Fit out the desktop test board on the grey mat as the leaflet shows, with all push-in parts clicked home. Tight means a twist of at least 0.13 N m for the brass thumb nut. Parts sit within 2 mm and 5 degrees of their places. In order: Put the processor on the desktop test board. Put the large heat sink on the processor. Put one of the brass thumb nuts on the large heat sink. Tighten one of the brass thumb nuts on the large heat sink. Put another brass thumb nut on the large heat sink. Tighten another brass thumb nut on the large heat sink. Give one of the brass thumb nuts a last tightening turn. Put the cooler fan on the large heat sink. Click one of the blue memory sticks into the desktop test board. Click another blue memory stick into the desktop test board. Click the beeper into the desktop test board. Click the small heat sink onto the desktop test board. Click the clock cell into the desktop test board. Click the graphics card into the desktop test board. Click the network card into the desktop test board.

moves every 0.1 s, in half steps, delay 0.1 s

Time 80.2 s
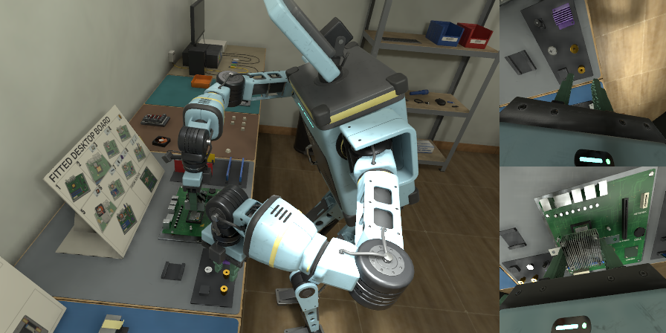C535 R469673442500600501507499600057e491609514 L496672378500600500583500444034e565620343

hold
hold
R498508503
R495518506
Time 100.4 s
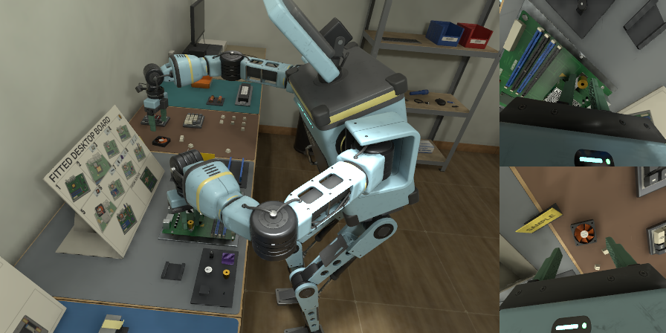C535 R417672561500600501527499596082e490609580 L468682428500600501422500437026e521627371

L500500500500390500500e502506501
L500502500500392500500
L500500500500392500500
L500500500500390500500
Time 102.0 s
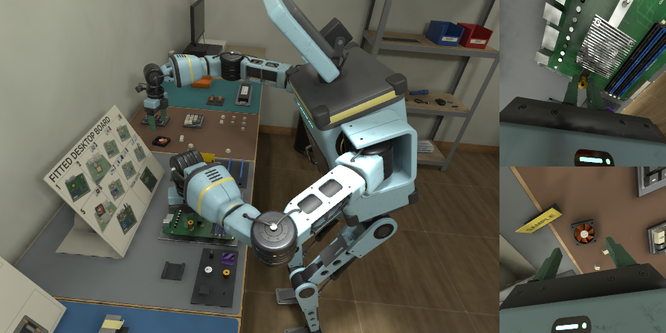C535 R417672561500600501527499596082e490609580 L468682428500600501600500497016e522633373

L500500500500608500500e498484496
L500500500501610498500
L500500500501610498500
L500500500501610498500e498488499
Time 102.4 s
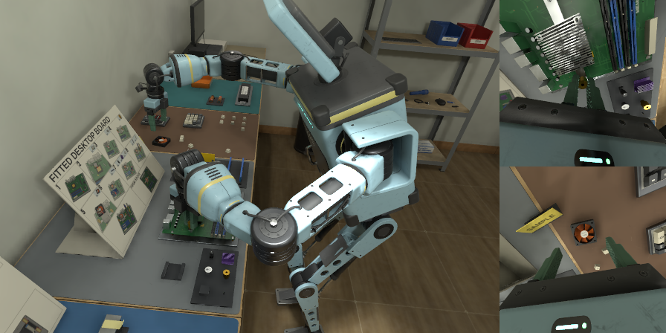C535 R417672561500600501527499596082e490609580 L468682428500600501565500424016e521630372

L499500502501608498500
L499500502501608498500
L499500502501610498500e497488498
L499500502501610498500
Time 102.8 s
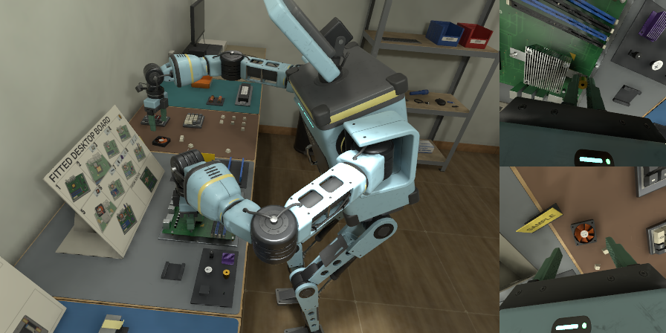C535 R417672561500600501527499596082e490609580 L468682428500600501489500401016e521628371

L499500502501610498500
L499500502501610498500e497488500
L499500502501610498500
L499500502501612498500
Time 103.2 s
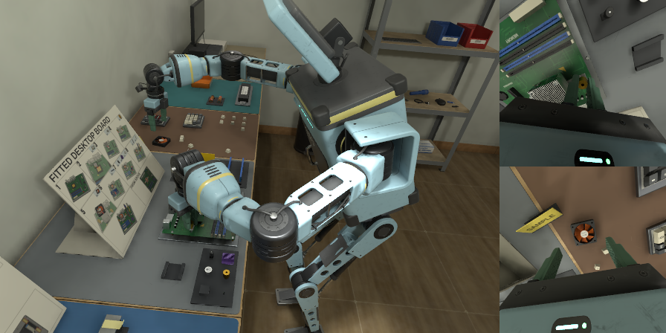C535 R417672561500600501527499596082e490609580 L468682427500600500414500449016e521626371

L499500502501612498500
L499500502501610498500e497488500
L499500502501610498500
L500500503501610498500
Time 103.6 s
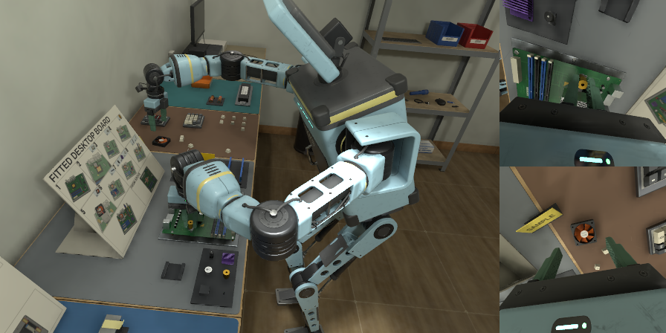C535 R417672561500600501527499596082e490609580 L468682427500600500402500520016e520624371

L500500503501610498500
L500500503501610498500e497488500
L500500503501610498500
L502500501501608498500
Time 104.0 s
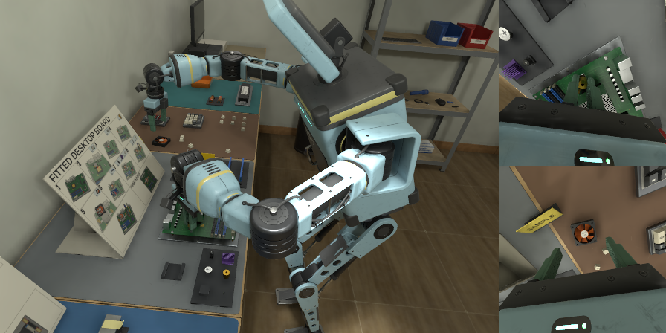C535 R417672561500600501527499596082e490609580 L468682428499600501449499586016e520622371

L502500501500608497500
L502500501500610497500
L502500501500610497500e498492503
L500500500500602497500
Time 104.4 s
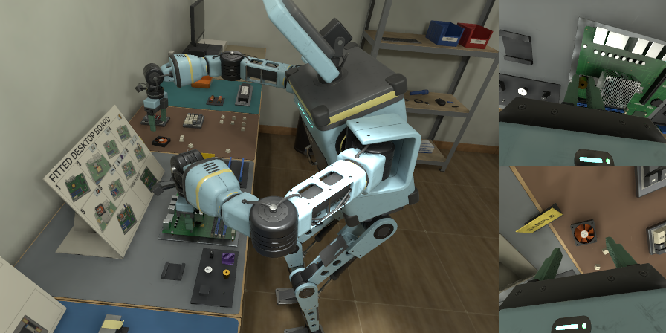C535 R417672561500600501527499596082e490609580 L468682428499600501528499596016e520621371

L500500500500564497500
hold
hold
hold
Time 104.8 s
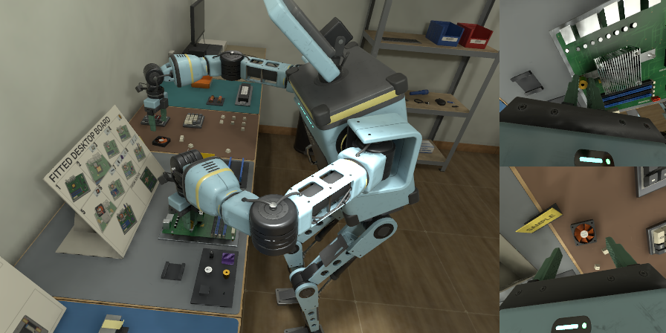C535 R417672561500600501527499596082e490609580 L468682428500600501562500578016e520621371

L500500500500454500510
L500500500500408500500e500500500
L500500500498392499500
L500500500498392499500
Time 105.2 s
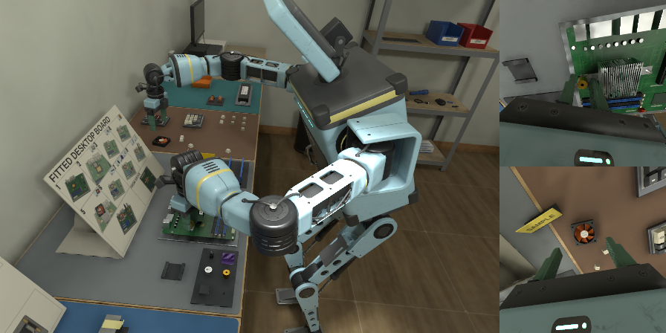C535 R417672561500600501527499596082e490609580 L468682428500600501523499597026e520621371

L500502500500390500500
L500500500500392500500e501504498
L500500500500392500500
L500500500500390500500
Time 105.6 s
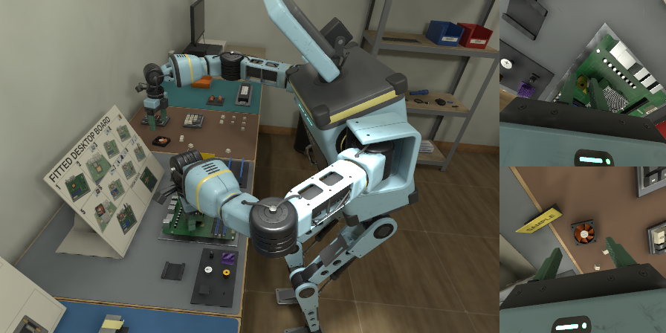C535 R417672561500600501527499596082e490609580 L468682428500600501444499583026e520623371

L500500500498390499500
L500500500498390499500e499502502
L500500500499392502500
L500500500499392502500
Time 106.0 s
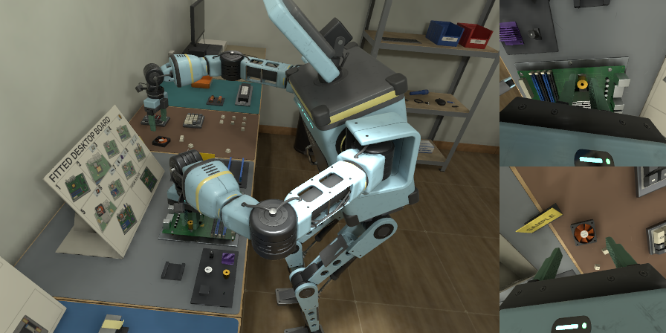C535 R417672561500600501527499596082e490609580 L468682428500600501401500515026e520624371

L500500500500390500500
L500500500500390500500e500506503
L502500501498390499500
L500500500498392499500
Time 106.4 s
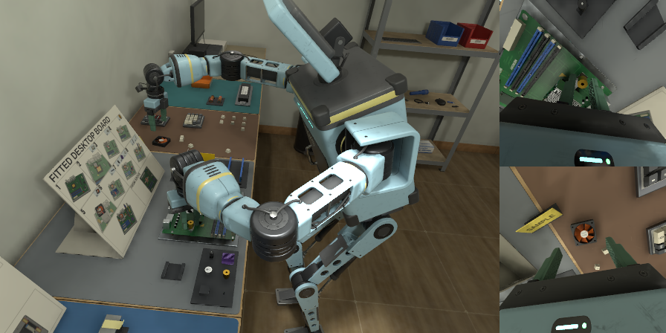C535 R416671561500600501527499596082e490609580 L468682428500600501422500437026e521626372

L500502500500392500500
L500500500500390500500e501506498
L500498500499390502500
L500500500499390502500
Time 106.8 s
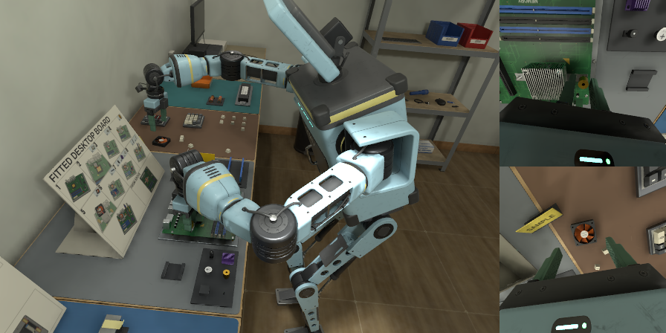C535 R417672561500600501527499596082e490609580 L468682428500600501493501400026e521628372

L500500500500390500500
L500500500500390500500e502506501
L500500500498390499500
L500500500500390500500
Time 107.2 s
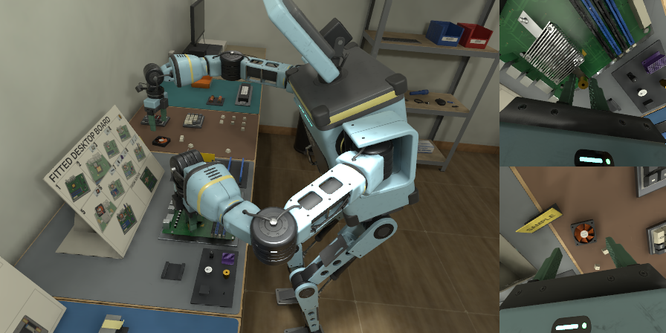C535 R416672561500600501527499596082e490609580 L468682428500600501569500428026e521631372

L500502500500390500500
L501500498500392500500e502510501
L500500500497392500500
L500500500497406500475
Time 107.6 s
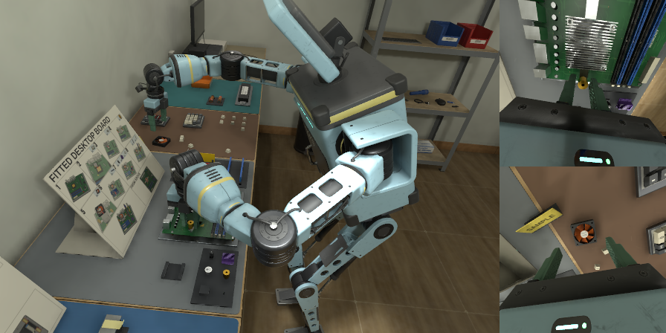C535 R417672561500600501527499596082e490609580 L468682428500600501600500501026e522634373

L500500500500480500500
L500500500502564501500e501488496
L500500500503604500500
L500500500501610498500
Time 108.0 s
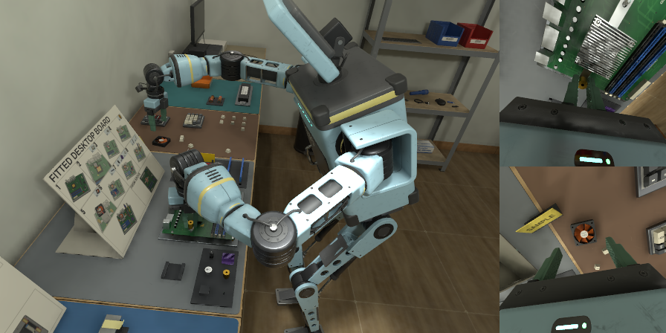C535 R416671561500600500527499596082e490609580 L468682428500600501600500496016e522633373

L500500500500608500500
L500500500501610498500e498484496
L498500499501610498500
L498500499501610498500
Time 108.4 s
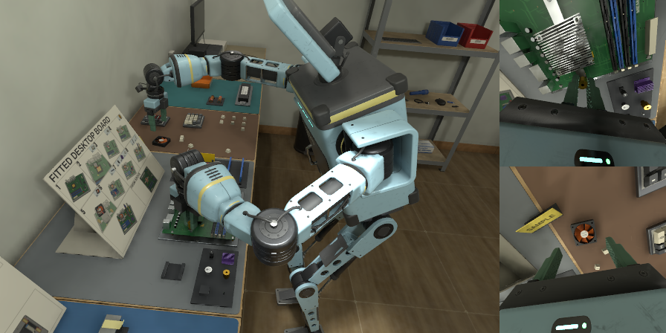C535 R417672561500600501527499596082e490609580 L468682428500600501565500424016e521630372

L497500500501610498500
L497500500501610498500e497486498
L499500502500610500500
L499500502500610500500
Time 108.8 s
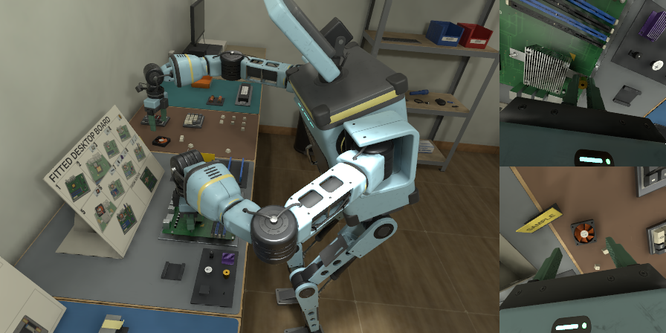C535 R417672561500600501527499596082e490609580 L468682428500600501488501401016e521628372

L499500502501610498500
L499500502501610498500e498486499
L499500502503610500500
L499500502503610500500
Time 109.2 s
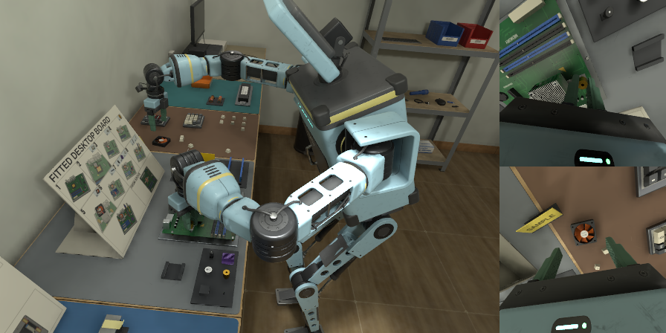C535 R417671561500600501527499596082e490609580 L468682427500600500419500442016e521626371

L499500502501608498500
L499500502501610498500e497488500
L500500503501610498500
L500500503501612498500
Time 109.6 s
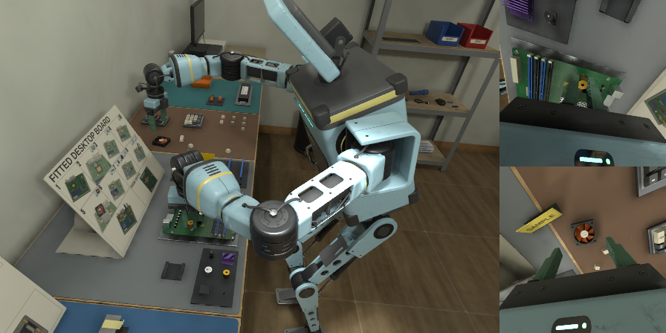C535 R417672561500600501527499596082e490609580 L468682427500600500402500520016e521624371

L500500503501610498500
L500500503501610498500e497490500
L500500503501610498500
L502500501501610498500
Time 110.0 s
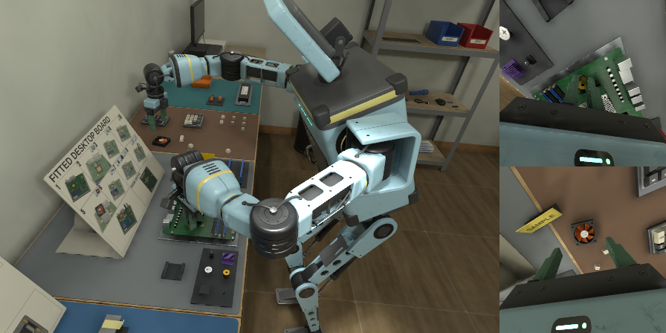C535 R417672561500600501527499596082e490609580 L468682428499600500449499586016e520622371

L502500501500610497500
L502500501500610497500e496490502
L502500501500610497500
L502500501500604497500
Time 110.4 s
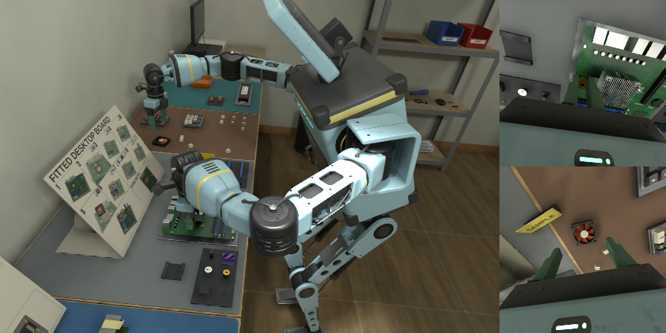C535 R417672561500600501527499596082e490609580 L468682428499600501538500592016e520621371

L500500500500564497500
hold
hold
hold
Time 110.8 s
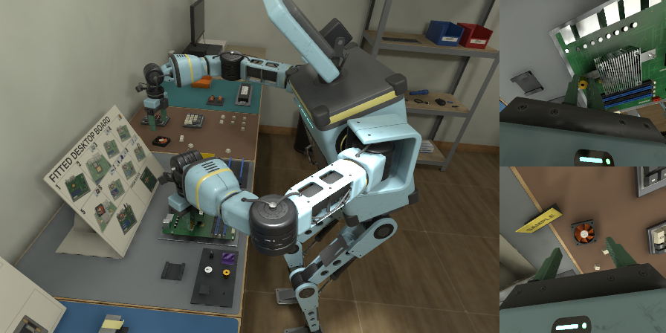C535 R417672561500600501527499596082e490609580 L468682428500600501562500578016e520621371

L500500500500454500510
L500500500500408500500e500500500
L500500500498392499500
L500500500498392499500
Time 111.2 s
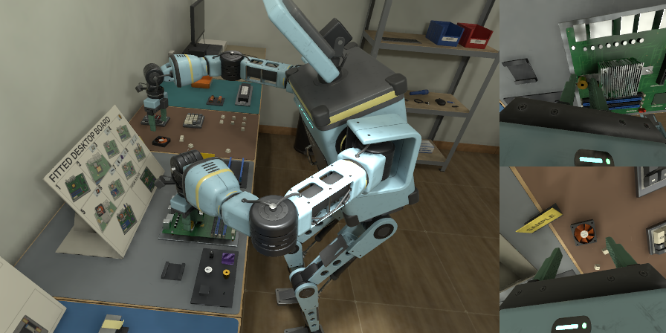C535 R417672561500600501527499596082e490609580 L468682428500600501523499597026e520621371

L500500500500390500500
L500500500500390500500e503506500
L500500500500390500500
L500500500499390502500
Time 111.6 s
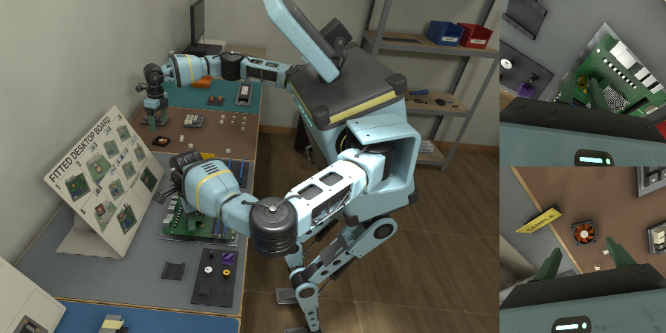C535 R416671561500600501527499596082e490609580 L468682428500600501445499583026e520623371

L503502500498390499500e500504500
L500500500498390499500
L500500500499390502500
L500500500499392502500
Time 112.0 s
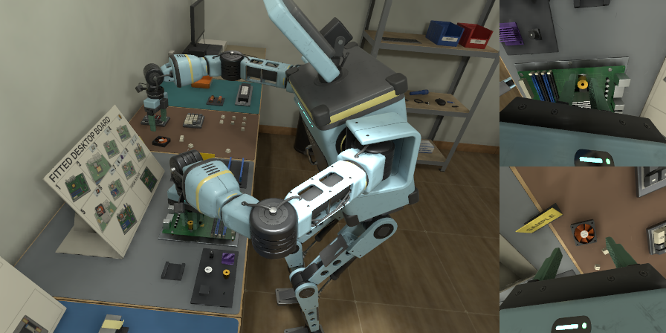C535 R417672561500600501527499596082e490609580 L468682428500600501400500505026e521625371

L500500500500390500500e500504500
L500500500500390500500
L500500500500390500500
L500500500500392500500
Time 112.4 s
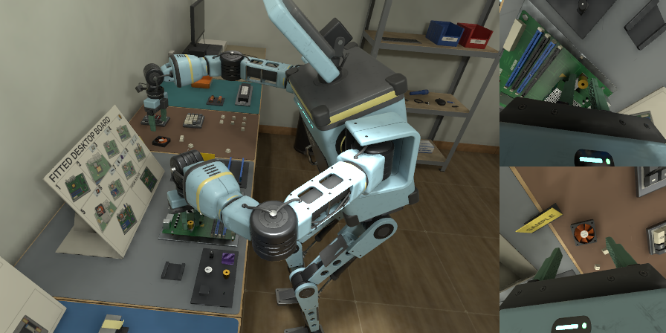C535 R417672561500600501527499596082e490609580 L468682428500600501422500437026e521626371

L500500500498392499500e500506503
L500500500498390499500
L500500500500390500500
L500502500499390502500
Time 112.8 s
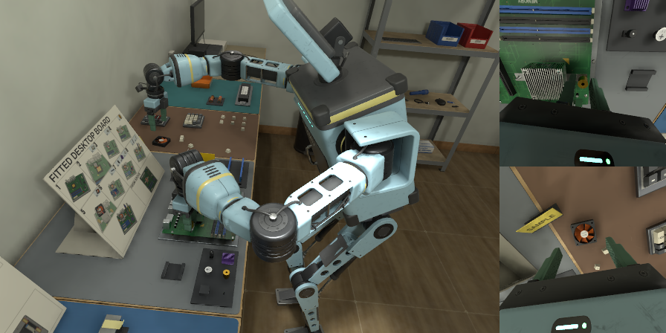C535 R416672561500600500527499596082e490609580 L468682428501600501494501400026e521629372

L500500500499390502500e502506501
L500500500500390500500
L500500500500392500500
L500502500500392500500
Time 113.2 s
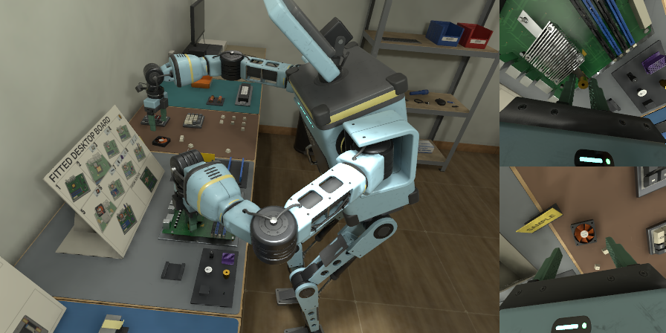C535 R417672561500600501527499596082e490609580 L468682428500600501569500428026e522631372

L500500500500390500500e500506500
L500498500500390500500
L500498500498390499500
L500500500498406499475
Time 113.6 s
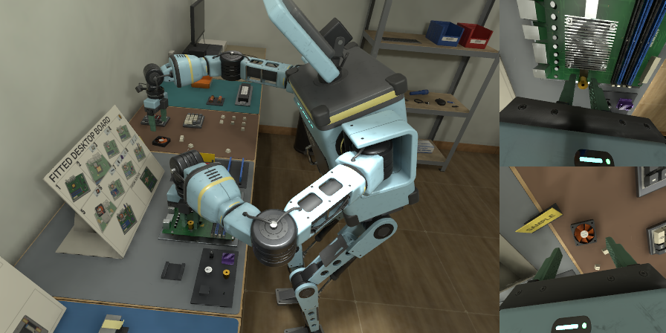C535 R417672561500600501527499596082e490609580 L468682428500600501600500501026e522633373

L500502500499482502500
L500500500500564500500
L500500500500602500500e498482496
L500500500502610501500
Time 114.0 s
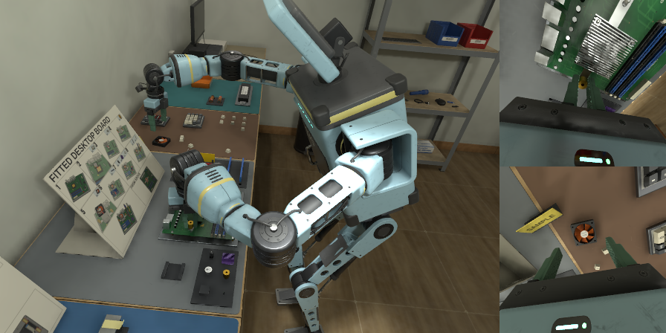C535 R417672561500600501527499596082e490609580 L468682428500600500600500497016e522633373

L500500500501610498500
L500500500501610498500
L500500500501610498500e497484498
L500500500501610498500
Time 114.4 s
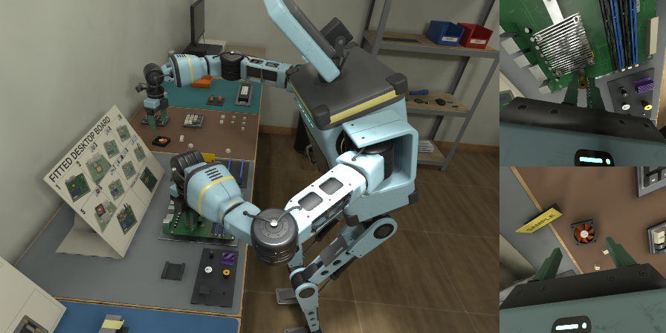C535 R417672561500600501527499596082e490609580 L468682428500600501565501424016e521630372

L499500502501610498500
L499500502501608498500
L499500502501608498500e496486499
L499500502501610498500
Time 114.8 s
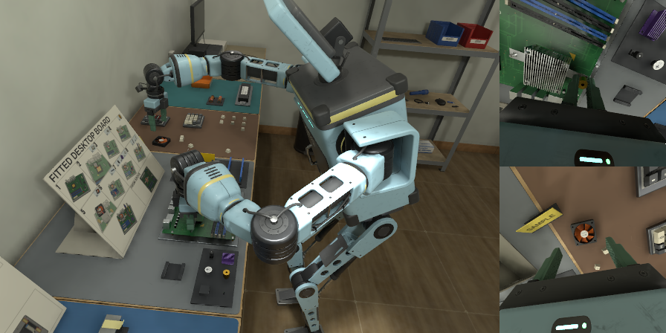C535 R417672561500600501527499596082e490609580 L468682428500600501488501401016e521628371

L499500502501610498500
L499500502501610498500
L499500502501610498500e497488500
L499500502501610498500
